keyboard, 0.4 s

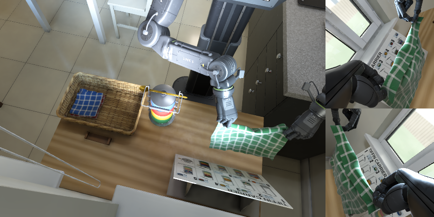R 250 715 292, 2 100 -7, 31 -7 -95, 0, tips 13 38 102, 19 46 104, 5 46 104, -8 36 47, -18 35 43. L 472 718 248, -3 100 -4, 68 5 74, 0, tips 13 -34 102, 19 -46 105, 5 -46 103, -8 -36 47, -18 -35 43. Base. Camera 1069, 4 91 42, 100 -4 0

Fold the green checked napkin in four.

R> d16 f21 w55 k1 l1 L> d16 f20 w54
